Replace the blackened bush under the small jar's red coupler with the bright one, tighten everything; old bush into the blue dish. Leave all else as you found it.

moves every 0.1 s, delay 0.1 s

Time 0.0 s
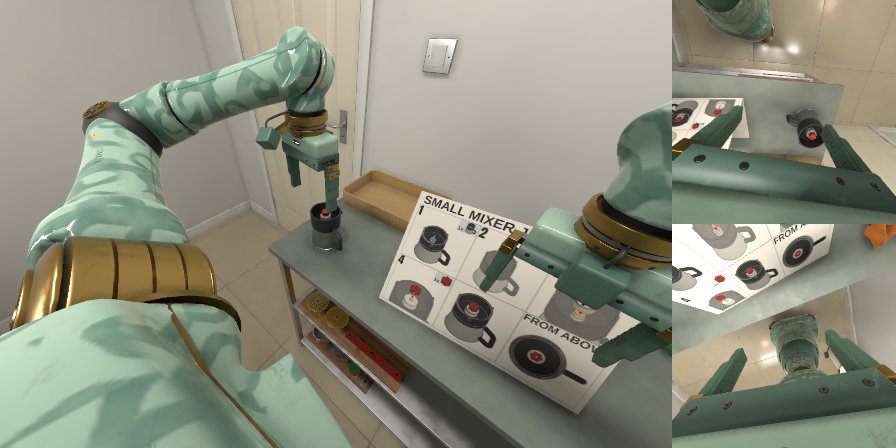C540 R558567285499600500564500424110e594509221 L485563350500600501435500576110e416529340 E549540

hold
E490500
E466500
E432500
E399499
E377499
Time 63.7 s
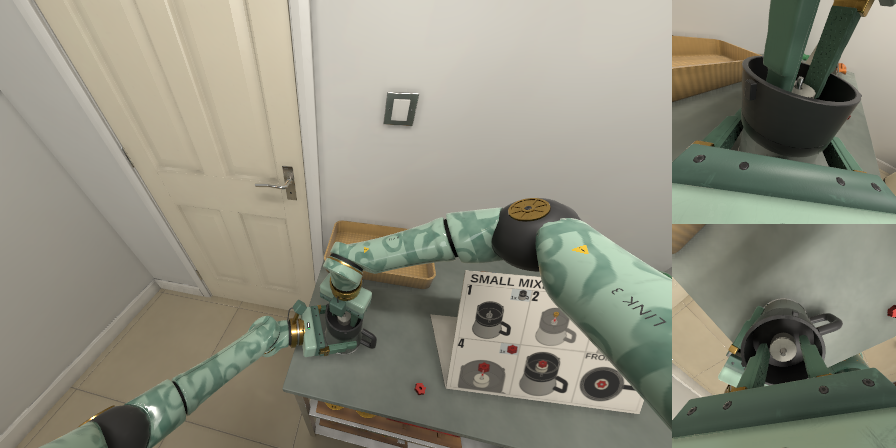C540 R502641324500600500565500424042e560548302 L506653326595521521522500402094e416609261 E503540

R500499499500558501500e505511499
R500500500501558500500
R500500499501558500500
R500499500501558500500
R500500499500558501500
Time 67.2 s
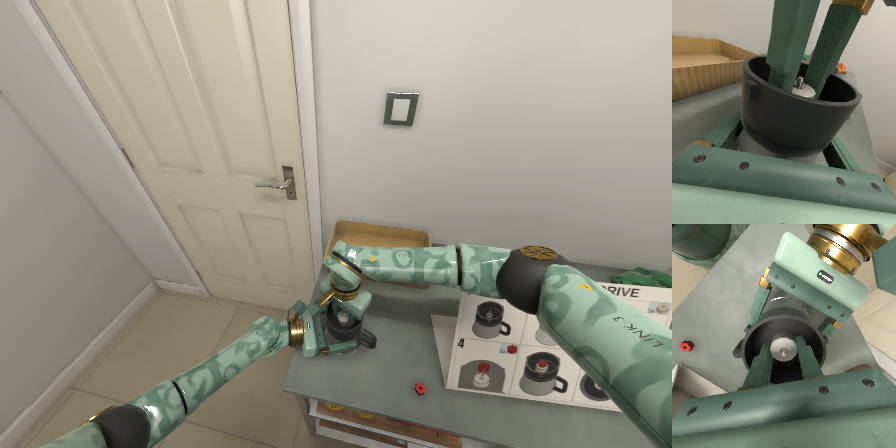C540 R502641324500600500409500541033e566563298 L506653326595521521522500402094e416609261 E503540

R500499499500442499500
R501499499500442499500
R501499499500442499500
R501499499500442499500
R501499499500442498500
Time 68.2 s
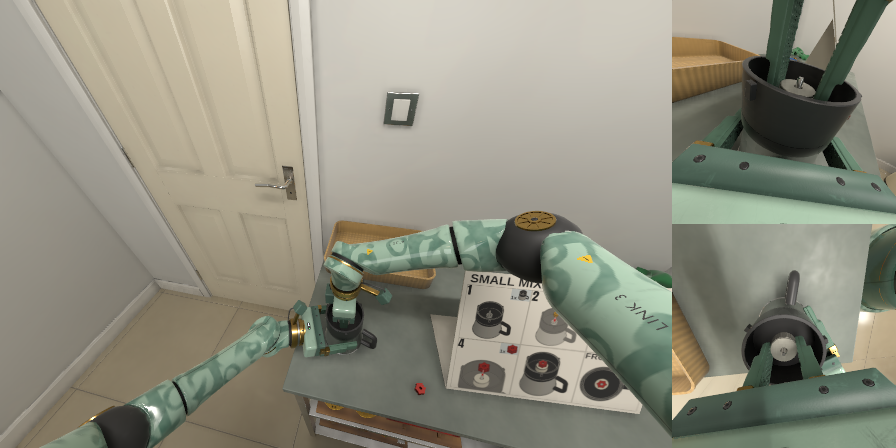C540 R502641324499600500520500402033e562551302 L506653326595521521522501402094e416609261 E503540

R500499500500442499500
R500499500500442499500
R500499499500442499500
R500499499501442499500
R500499499500442500500
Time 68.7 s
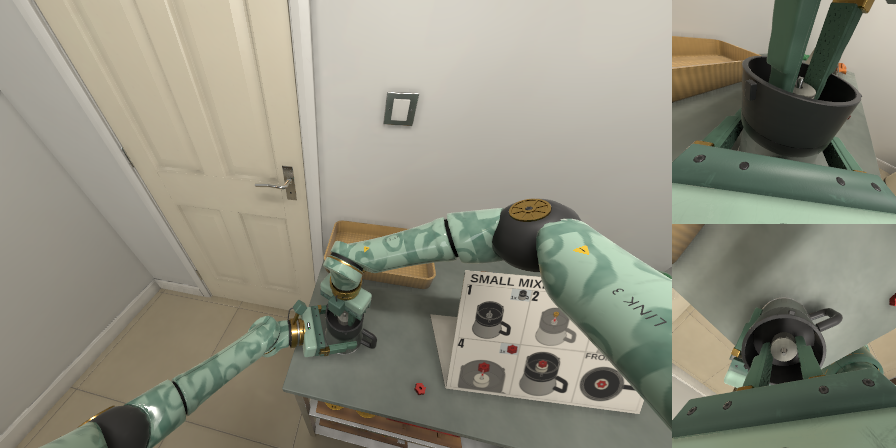C540 R502641324500600500595500468033e559547302 L506653326595521522522501402094e416609261 E503540

R500499500500442500500
R500499500500443499500
R500499499500448499500
R500499499500467499500
R500499499500487500510
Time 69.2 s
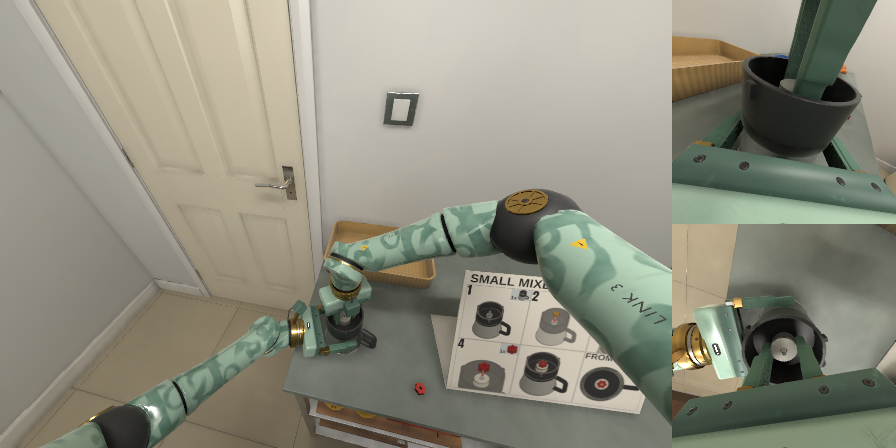C540 R502641324500600500589500546033e557544303 L506653326595521521522500402094e416609261 E503540

hold
hold
hold
R500499500500503500500
R500499500500518500500
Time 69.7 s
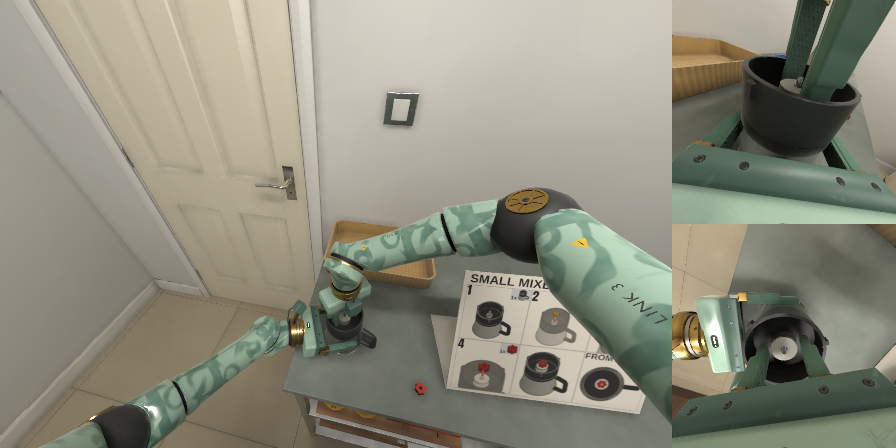C540 R502641324500600500590500544043e557544303 L506653326595521521522500402094e416609261 E503540

R501500500500536500500
R500500500500549500500
R500499499501555500500
R500500499501558500500
R500500499500558501500e507510499
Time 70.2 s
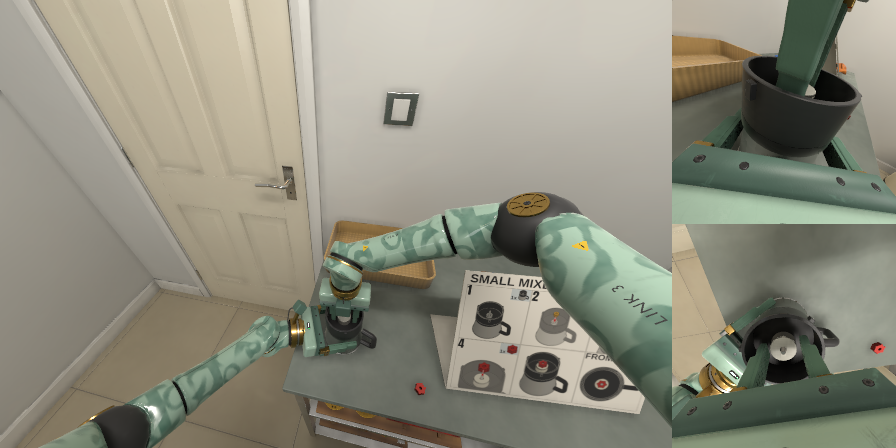C540 R502641324500600500589500454043e558546303 L506653326595521522522500402094e416609261 E503540

R500500500500558501500
R501500500501558500500
R500499500501558500500
R500499499501557501500
R500500499500558501500
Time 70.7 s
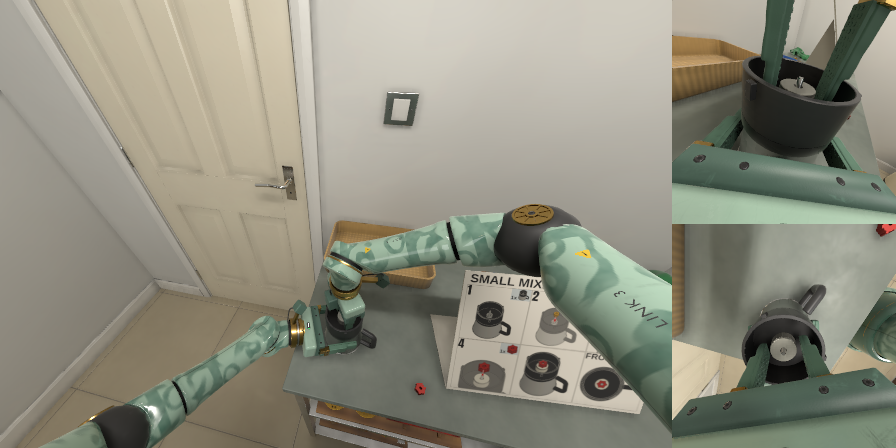C540 R502641324500600500516500401043e561550302 L506653326595521521522500402094e416609261 E503540

R500500499500558501500
R500500500501558500500
R500500500501557500500
R500499500500557500500
R500500499500558501500
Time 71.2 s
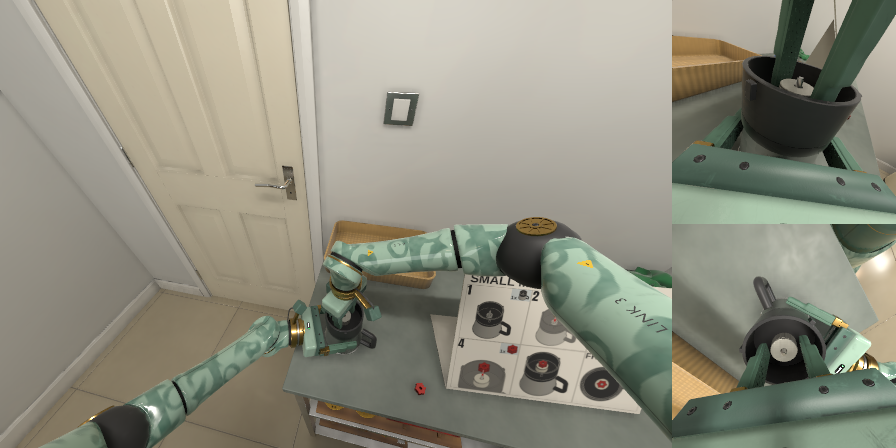C540 R502641324500600500422500437043e563555301 L506653326595521521522500402094e416609261 E503540

R500500499501558500500
R500500499501557500500
R500499500500553500500
R500499500500545501500
R500500499501528500500
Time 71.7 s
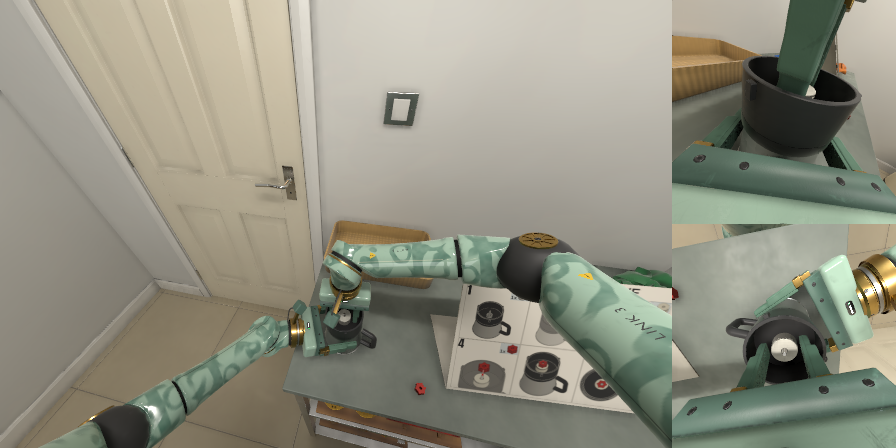C540 R502641324500600500404500528043e565561299 L506653326595521521522500402094e416609261 E503540

R500500499
R500500499500501500500
hold
R500499500500500500460
R500499500500500500460
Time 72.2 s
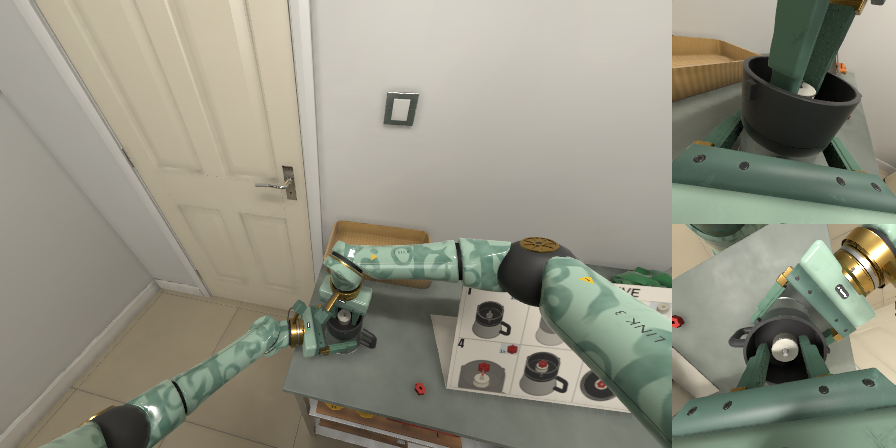C540 R502641324500600500407500537041e565562299 L506653326595521521522500402094e416609261 E503540

R500499499500500500460
hold
R500500499500497500500
R500500499500481500500
R500500499500464500500
R500500499499451499500
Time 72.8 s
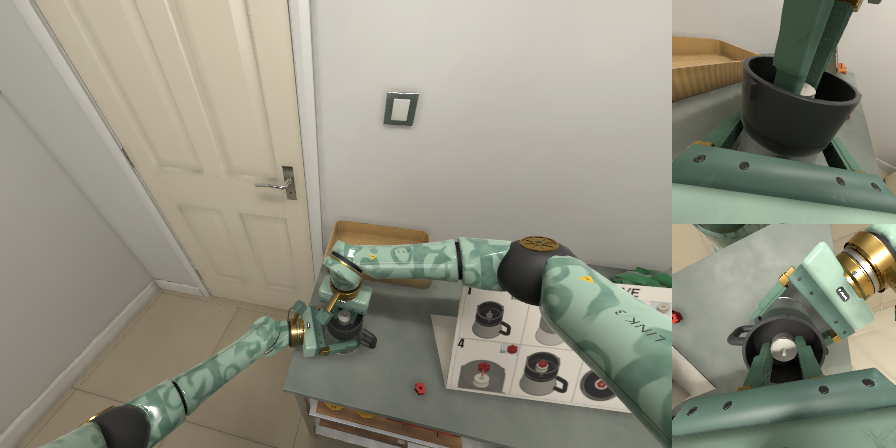C540 R502641324500600501401500512032e565560300 L506653326595521521522500402094e416609261 E503540

R500500500499445499500
R501500499499443500500
R501500499500442500500
R500500499500442499500
R500500499500442499500
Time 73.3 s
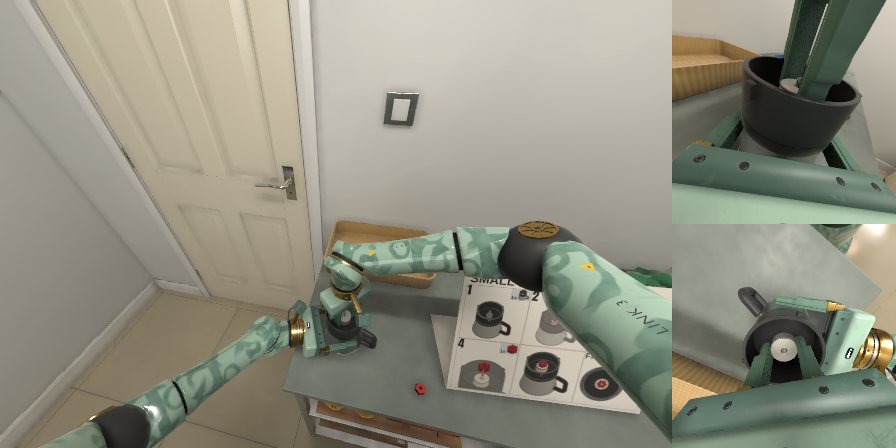C540 R502641324499600500430500429032e563554301 L506653326595521521522500402094e416609261 E503540

R500500499500442499500
R500500499500442499500
R500500499500442499500
R500500499500442499500
R500500499500442499500
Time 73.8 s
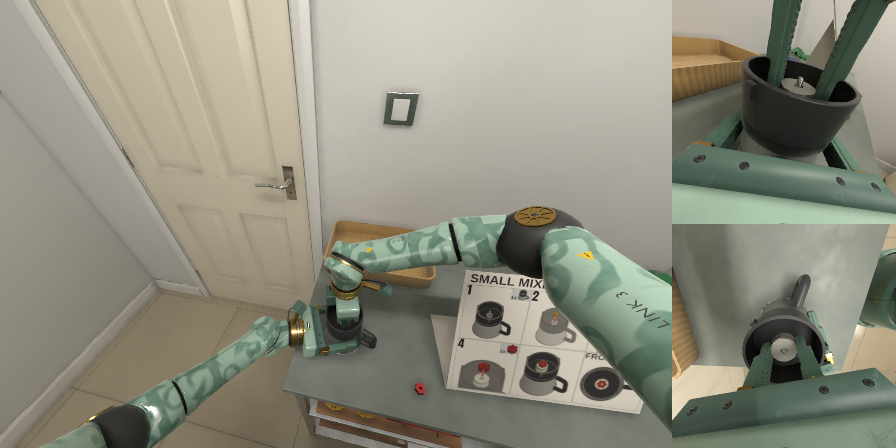C540 R502641324499600500537500407032e561549302 L506653326595521521522500402094e416609261 E503540

R500500499500442499500
R500500499500442499500
R500500499500442499500
R500500499499443499500
R501500499499444499500
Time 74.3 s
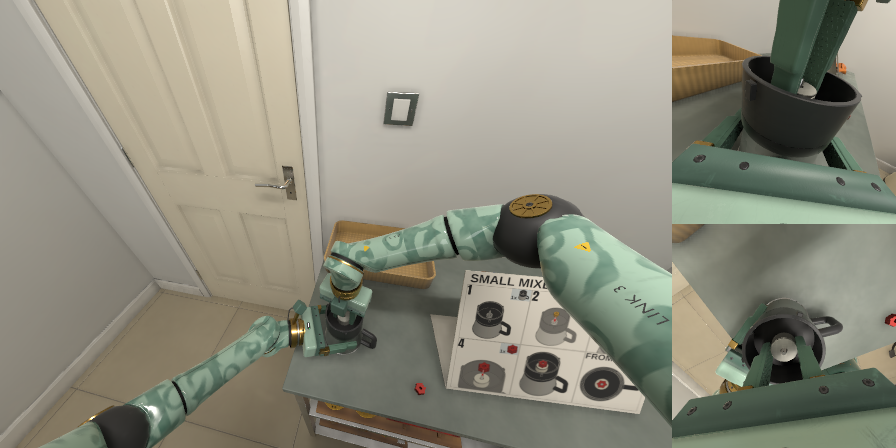C540 R502641324500600500597500475032e558545303 L506653326595521521522500402094e416609261 E503540

R501500499500447500500
R500499499500454500500
R500497499500472499500
R500495499
hold
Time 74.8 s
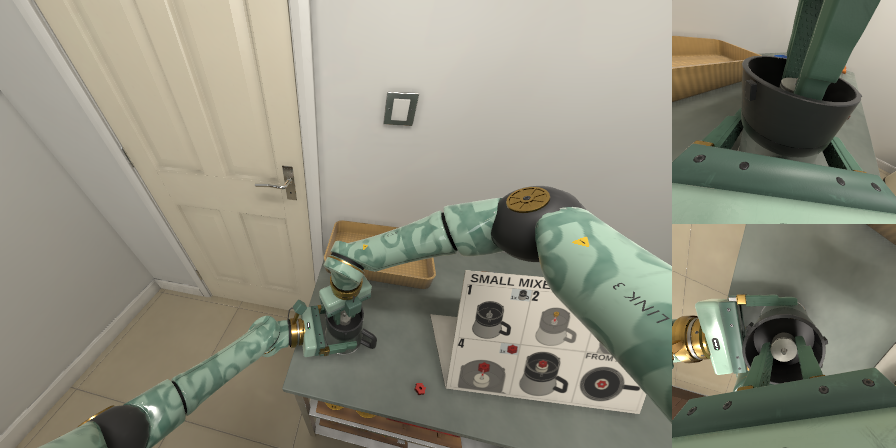C540 R502640324500600500588500547032e557542303 L506653326595521521522500402094e416609261 E503540

R501498500500500500500
hold
hold
R500488499500513500500
R500476499500527500500
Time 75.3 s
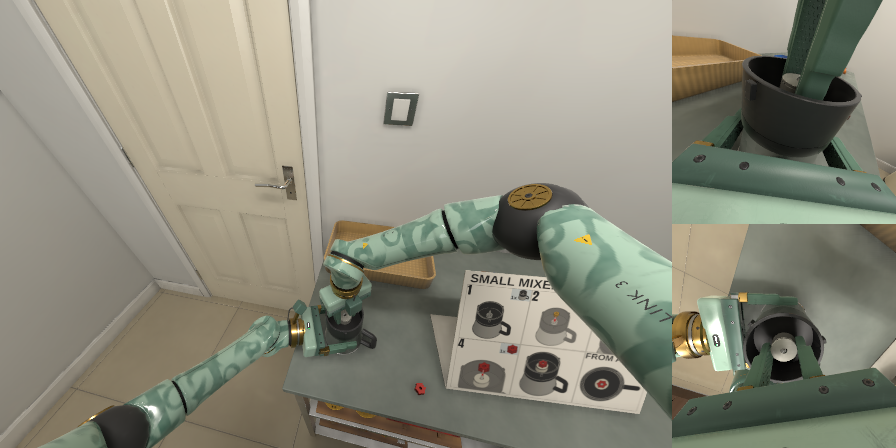C540 R502638324500600500591500541032e558541303 L506653326595521521522500402094e416609261 E503540

R501466498500538500500e511484500
R505465495500544501500e516482499
R515475484500549501500e526484497
R526487474500553501500
R532498467499556500500
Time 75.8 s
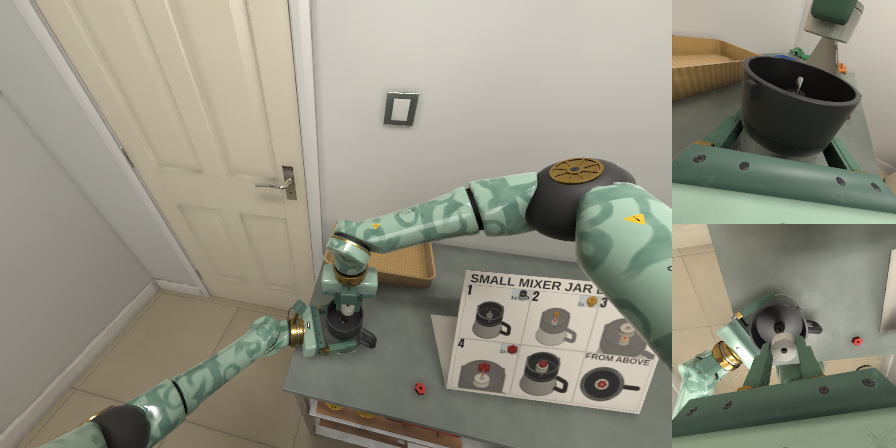C540 R506625320500600501596500472032e569533302 L506653326595521521522500402094e417609261 E503540

R533506466499557500500
R531516468500557500500
R529524471500557500500
R524533474500557500500
R520538478500556500500
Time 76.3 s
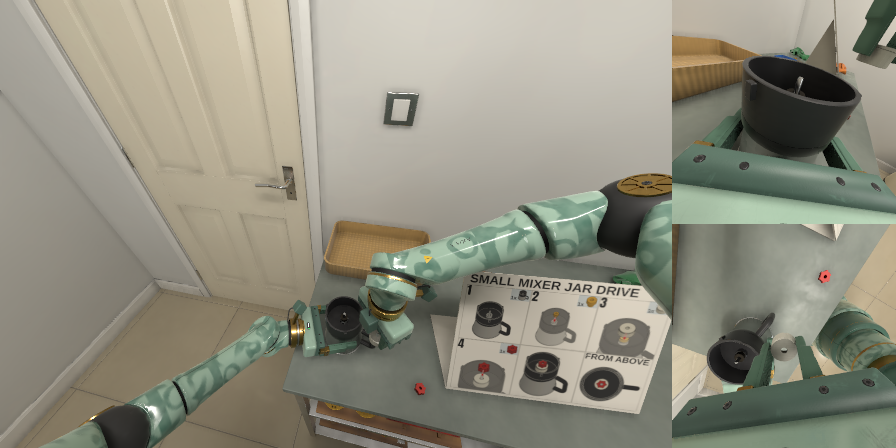C540 R523634302500600500516500401032e585543297 L506653326595521521522500402094e416609261 E503540

R518541481500556500500
R517541484501554501500
R512542488501538500500
R507541493501519500500
R502533497
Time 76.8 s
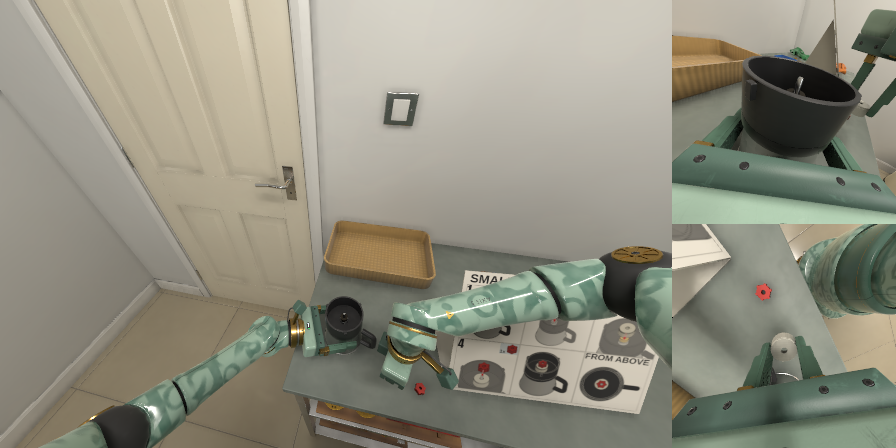C540 R529654295500600499445500417032e592563290 L505653326595521521522500402094e416609262 E503540

R500524499
R500515500
R500509500
R500503500
hold
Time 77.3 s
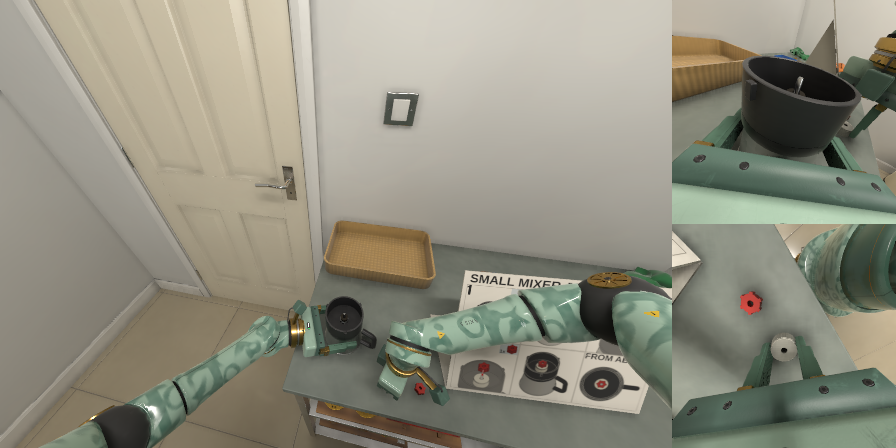C540 R530663295500600500443500418032e590568289 L506653326595521521522500402094e416609262 E503540

hold
R500501499500501500513
R500500499
R500499500500500500500
R500496500
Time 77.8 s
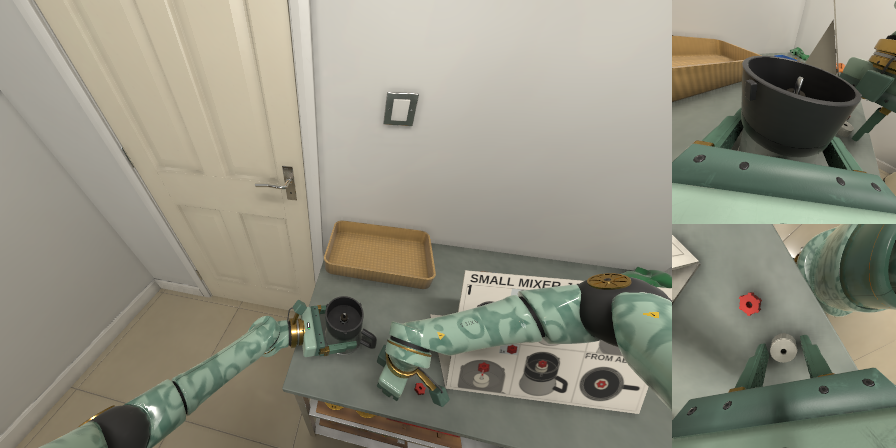C540 R530663295500600500442500418045e591569288 L506653326595521521522500402094e416609261 E503540

R500489500
R499479500
R498469502
R496464504500500500485
R490460509
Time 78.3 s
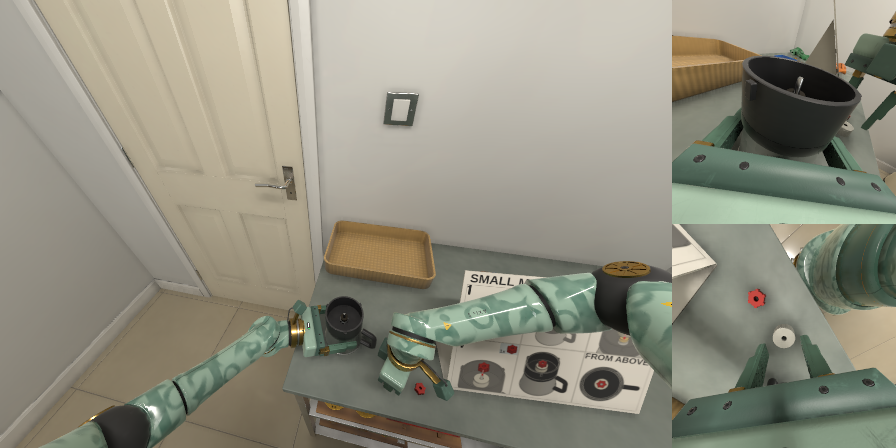C540 R529652296500600500442500418030e593561290 L506653326595521521522500402094e416609261 E503540

R484459515
R480458519
R478460522
R474467526
R469476530
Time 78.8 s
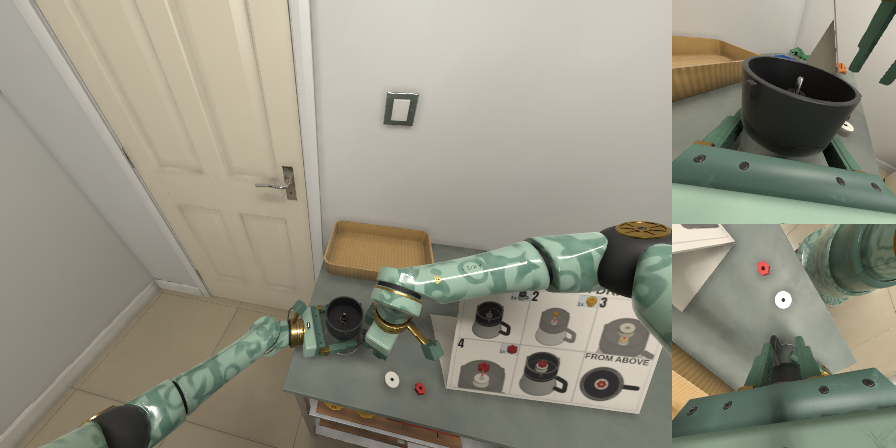C540 R519631307500600500443500418030e586550296 L506653326595521521522500402094e416609262 E503540

R466486534
R465494535
R470506530
R476517524
R487525514
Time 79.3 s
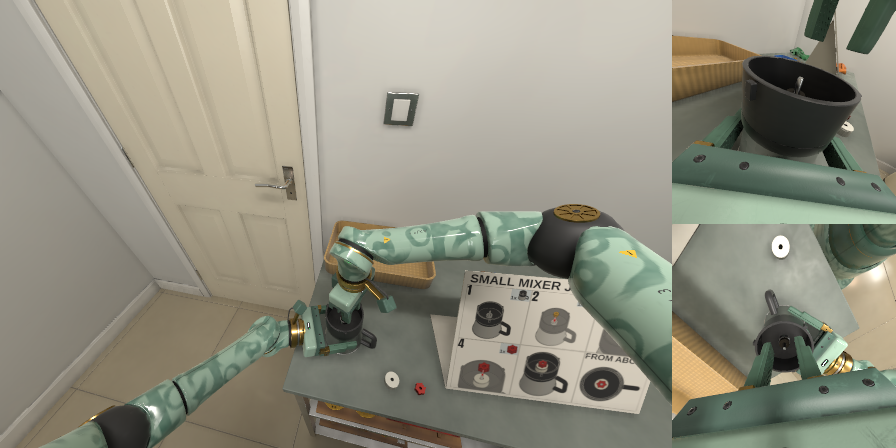C540 R502632324500600499443499418030e567551301 L506653326595521521522500402094e416609261 E503540

R496529505
R500524500
R501516499
R500507499
hold
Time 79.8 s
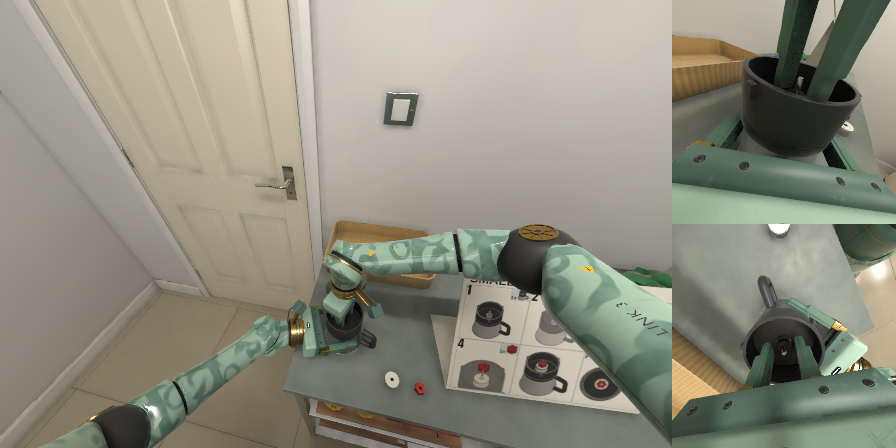C540 R502641324500600500443500418030e564557300 L506653326595521521522500402094e416609261 E503540

R500500500
hold
R500500500500500500470
hold
hold
hold
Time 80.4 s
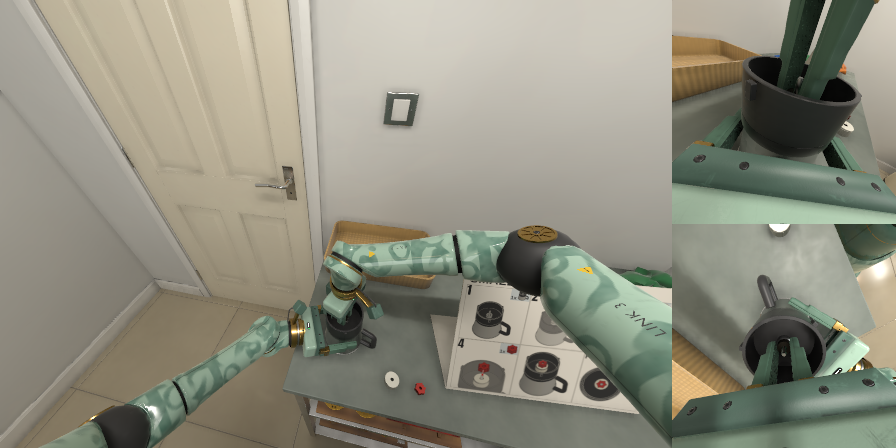C540 R502641324500600500443500418017e564557300 L506653326595521521522500402094e416609261 E503540

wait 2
R500490499
R500480499
R500471499
R501466499 L500500499500500500516
R504460499
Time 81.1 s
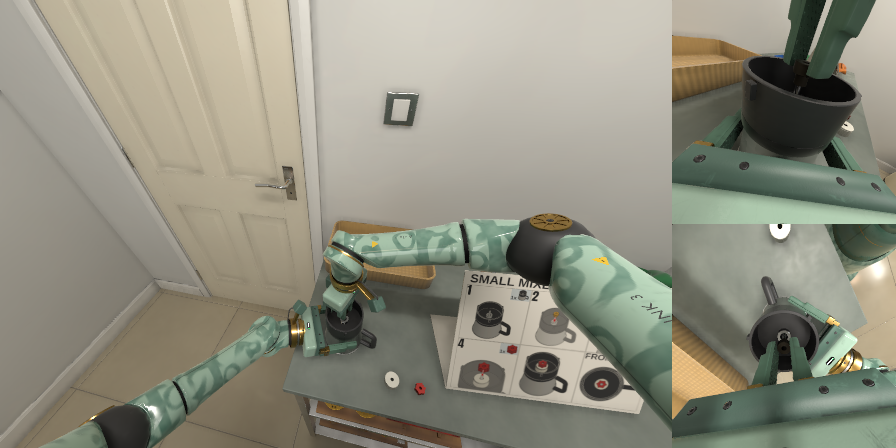C540 R502630324500600500443500418017e566550301 L506653326595521521522500402094e416609261 E503540

R509457498
R521460496
R533466493 L498499499
R542470492 L489497497
R545472491 L478495495
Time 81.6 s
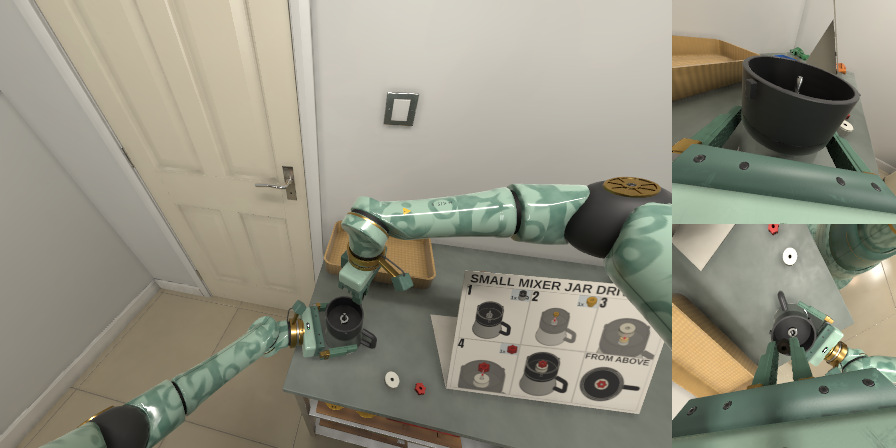C540 R517610321499600501443500418017e581537299 L503653325595521521522500402110e414609261 E503540

R545473491 L468492492
R545473491 L463491491
R546473491 L462488490
R547474491 L464485491
R546474491 L470478493
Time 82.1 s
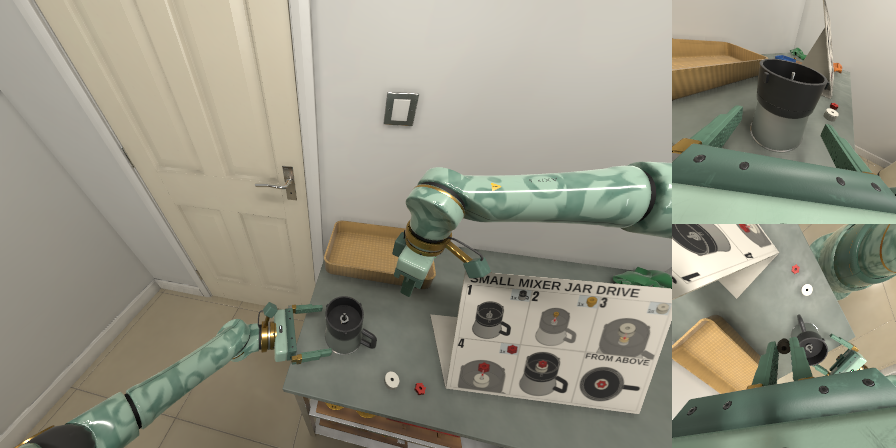C540 R538597317499600501443500418017e603528287 L486648322595521522522500402110e399605254 E503540

R545474491 L477475494
R540477492 L486478496
R533482494 L492485497
R524487496 L496492499
R515492497
